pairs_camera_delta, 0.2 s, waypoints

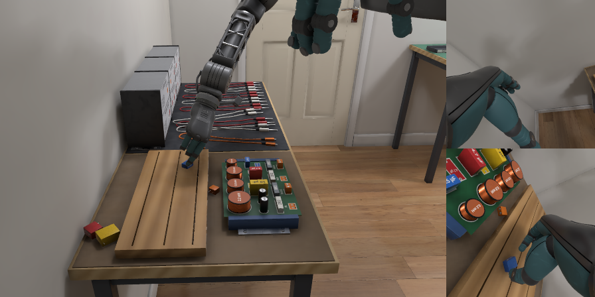R -88 21 970, -43 78 45, -1 50 -87, 22, tips 15 21 124, 15 73 125, 6 44 74, -10 40 66. L 119 -107 326, 1 89 45, 90 -21 38, 96, tips 15 12 123, 21 -106 124, 4 -106 125, -13 -107 122. Base. Camera 514, -1 -89 -45

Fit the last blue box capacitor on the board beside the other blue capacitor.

R: position x=+0 y=+1 z=-3 rotation rx=+0.8 ry=+3.5 rz=+9.0 grip=+1 thumb thumb_x=+0 thumb_y=+0 thumb_z=+0 index index_x=+0 index_y=+0 index_z=+0 middle middle_x=+0 middle_y=+0 middle_z=+0 ring ring_x=+0 ring_y=+0 ring_z=-1 | L: position x=+0 y=+0 z=+0 | base forward=+0 left=+0 turn_left=+0.0
